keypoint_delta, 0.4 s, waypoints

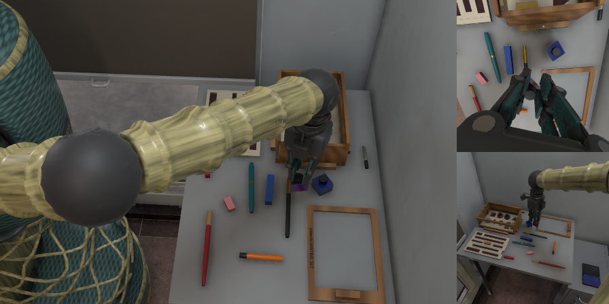R 143 946 699, -1 100 0, 90 1 -43, 18. Camera 1074, -1 78 62, 100 1 0

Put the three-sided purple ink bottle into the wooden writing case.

R571485643517501486487501514
